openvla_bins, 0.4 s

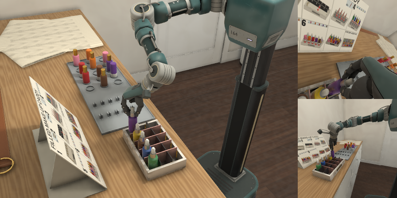R -61 53 1205, -2 80 60, -94 -22 27, 13, tips 15 33 124, 23 61 125, 6 61 125, -10 43 56, -22 42 51. Base. Camera 913, 2 -80 -60

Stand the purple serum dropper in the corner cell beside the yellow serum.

128 150 145 128 128 128 0 128 128 128 128 128 128 128 128 128 128 128 128 128 128 128 128 128 128
